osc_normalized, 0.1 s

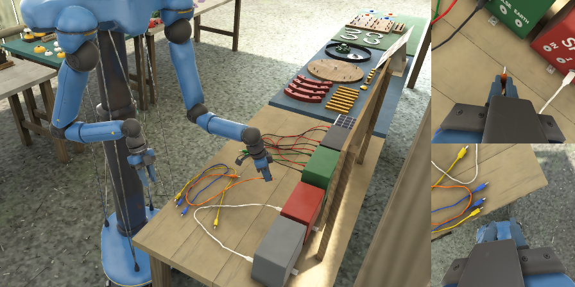R 308 -142 118, 41 0 -91, 0 -100 0, 30. L 585 267 77, 29 28 -92, 69 -72 0, 12. Base. Camera 1254 -770 1079, -57 60 -57, 71 70 4

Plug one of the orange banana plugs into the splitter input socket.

[0.000, 0.000, 0.000, 0.000, 0.000, 0.000, 0.36, 0.131, -0.025, -0.015, -0.006, -0.007, -0.196, 0.99, 0.000, 0.000, 0.000]
